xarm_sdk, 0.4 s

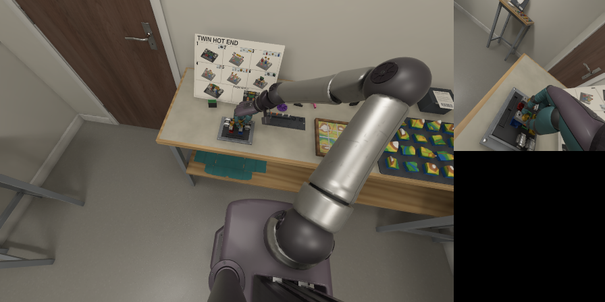R 521 169 84, 0 4 -100, 7 100 4, 0, tips 5 37 125, 24 54 126, 6 44 74, -10 41 66, -21 39 59. Base. Camera 6 163 791, 46 7 -88, 14 -99 0
arm.set_servo_cartesian([520.9, 168.6, 84.4, 177.9, 0.1, 176.1])
arm.set_gripper_position(0)
arm.move_thumb(5.0, 37.3, 124.6)
arm.move_index(24.4, 54.3, 125.9)
arm.move_middle(6.5, 44.0, 74.1)
arm.move_ring(-9.5, 40.9, 65.9)
arm.move_little(-21.1, 39.1, 59.4)
base.move(0.0, 0.0, 0.0)

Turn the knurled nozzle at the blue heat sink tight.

arm.set_servo_cartesian([520.8, 168.8, 84.2, 177.9, 0.1, 176.1])
arm.set_gripper_position(2)
arm.move_thumb(14.3, 40.0, 122.6)
arm.move_index(17.9, 51.5, 123.5)
arm.move_middle(6.5, 43.9, 73.3)
arm.move_ring(-9.5, 40.9, 66.1)
arm.move_little(-20.9, 39.1, 59.4)
base.move(0.0, 0.1, 0.0)
